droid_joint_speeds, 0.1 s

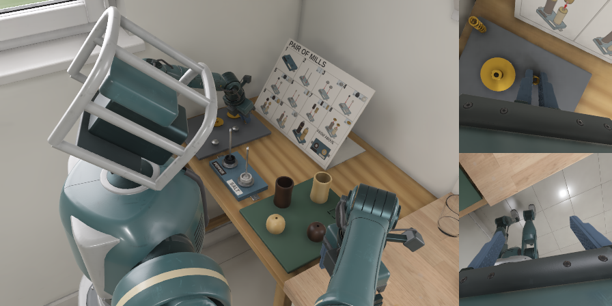R joints -15 130 36 122 -49 82 -133, 333 -250 325, 0 0 -100, 0 -100 0, 110. L joints 74 75 -98 65 -93 43 20, 494 632 31, 39 19 -90, 43 -90 -1, 11. Torso joints 450. Base. Camera 15 -558 977, 25 71 -66, 95 -32 2

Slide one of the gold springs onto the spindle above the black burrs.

[0.00, 0.00, 0.00, 0.00, 0.00, 0.00, 0.00, 0.00, 0.00, 0.00, 0.00, 0.00, 0.00, 0.00, 0.00, 1.00, 0.000, 0.000, 0.000, 0.00]
